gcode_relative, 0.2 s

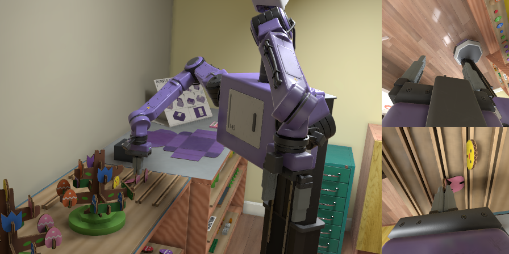R 297 -482 857, 0 0 -100, 75 -66 0, 6. L 334 482 1149, 0 0 -100, 0 -100 0, 94. Base. Camera 922 1194 1560, -44 -86 -27, -90 44 6

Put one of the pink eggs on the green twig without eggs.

T1 G91 G1 X3.1 Y5.4 Z28.4 A0.3 B0.0 C-0.8 S0.0
